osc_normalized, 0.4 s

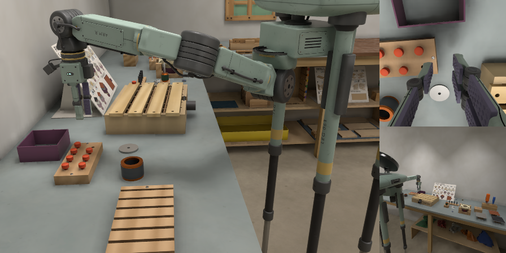R 801 -79 120, -1 -1 -100, -34 -94 1, 29. Base. Camera 794 921 455, -28 -88 -38, -95 31 -1

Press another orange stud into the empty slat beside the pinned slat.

[0.120, 0.231, -0.173, 0.007, -0.012, 0.100, 0.52, 0.000, 0.000, 0.000]
